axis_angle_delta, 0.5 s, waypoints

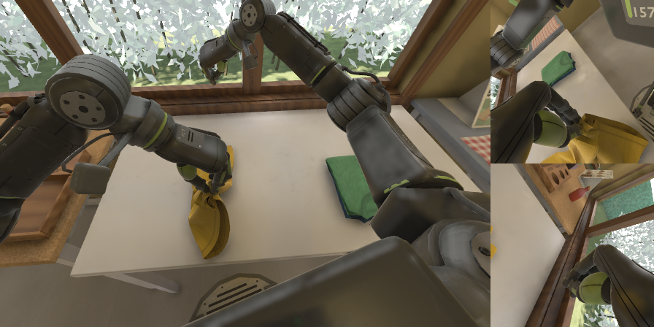R 667 -135 226, 39 -5 -92, 26 96 6, 0, tips 14 55 120, 22 51 126, 5 41 120, -12 50 122, -27 53 109. L 296 -31 225, 0 0 -100, 27 96 0, 0, tips 15 -37 125, 21 -52 126, 5 -52 126, -12 -48 122, -28 -49 109. Base. Head -20 52. Camera 94 -26 546, 58 -21 -79, -34 -94 0

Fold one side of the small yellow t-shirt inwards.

right position: -1.2 -4.1 -3.9; rotation: 0.33 0.94 0.00 1.0; thumb: -0.2 -1.0 0.1; index: 0.1 0.1 0.0; middle: -0.2 0.8 0.5; ring: 0.0 0.0 0.0; little: 0.0 0.0 0.0
left position: -1.2 -4.2 -3.9; rotation: -0.98 -0.11 0.16 0.2; thumb: 0.5 -3.7 -2.0; index: -0.2 2.1 -1.0; middle: 0.0 1.1 -0.5; ring: 0.0 0.0 0.0; little: 0.0 0.0 0.0
base: 0.0 0.0 0.0
